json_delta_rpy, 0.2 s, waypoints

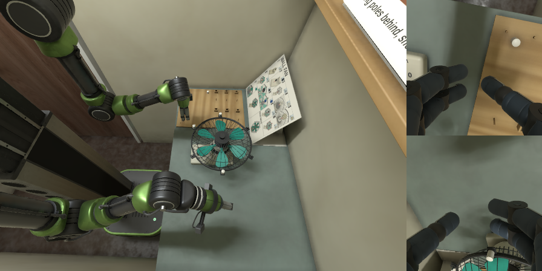R 545 -159 236, 34 7 -94, -93 18 -32, 30, tips 0 -24 146, 12 23 147, -12 23 147. L 396 288 135, 3 -10 -99, -8 99 -10, 14, tips 0 16 146, 12 -15 147, -12 -15 147. Base. Camera 498 -269 877, -1 51 -86, 100 3 0

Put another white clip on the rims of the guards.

{"right": {"position": {"x": -0.5, "y": 0.0, "z": 0.3}, "index": {"index_x": 0.0, "index_y": 0.1, "index_z": -0.1}, "middle": {"middle_x": 0.0, "middle_y": 0.1, "middle_z": 0.0}}, "left": {"position": {"x": -19.4, "y": 33.5, "z": -37.6}, "rotation": {"roll": 0.0, "pitch": 0.1, "yaw": 21.5}, "thumb": {"thumb_x": 0.0, "thumb_y": 0.1, "thumb_z": 0.0}, "index": {"index_x": 0.0, "index_y": -0.1, "index_z": 0.0}, "middle": {"middle_x": 0.0, "middle_y": 0.1, "middle_z": 0.0}}, "base": {"forward": 0.0, "left": -0.1, "turn_left": 0.0}}
